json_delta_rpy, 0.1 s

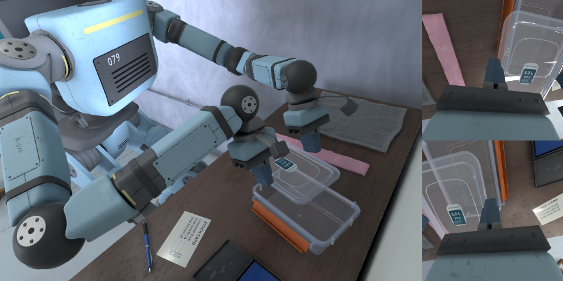R 629 -266 117, 33 -18 -93, -55 -83 -3, 0. L 720 -130 118, 29 -24 -93, -58 -81 3, 0. Camera 698 -660 514, -34 74 -58, 93 35 -10

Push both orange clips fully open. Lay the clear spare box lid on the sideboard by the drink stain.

{"right": {"position": {"x": -15.6, "y": 18.7, "z": -0.1}, "rotation": {"roll": -0.1, "pitch": 0.1, "yaw": -0.4}}, "left": {"position": {"x": -14.0, "y": 18.6, "z": 0.1}, "rotation": {"roll": -0.2, "pitch": -0.2, "yaw": -0.5}}}
